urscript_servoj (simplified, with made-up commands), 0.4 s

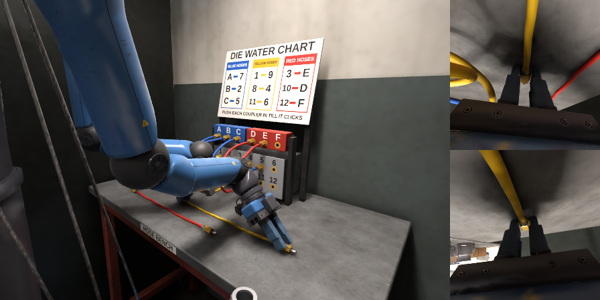R joints -28 9 71 -45 -88 102, 487 -174 19, 26 -66 -71, 93 36 0, 18. L joints -24 -6 93 -26 -106 124, 342 203 19, -12 52 -85, -97 -23 0, 20. Torso joints 819. Base. Camera 110 -599 384, 43 87 -22, 90 -44 1
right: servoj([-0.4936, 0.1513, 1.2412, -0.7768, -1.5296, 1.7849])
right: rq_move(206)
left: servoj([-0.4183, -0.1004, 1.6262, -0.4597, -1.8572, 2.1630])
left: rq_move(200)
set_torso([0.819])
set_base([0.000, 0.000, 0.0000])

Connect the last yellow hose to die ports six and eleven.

right: servoj([-0.4942, 0.1472, 1.2620, -0.7766, -1.5422, 1.7736])
right: rq_move(255)
left: servoj([-0.4152, -0.1034, 1.6440, -0.4629, -1.8687, 2.1532])
left: rq_move(255)
set_base([0.000, 0.000, -0.0002])
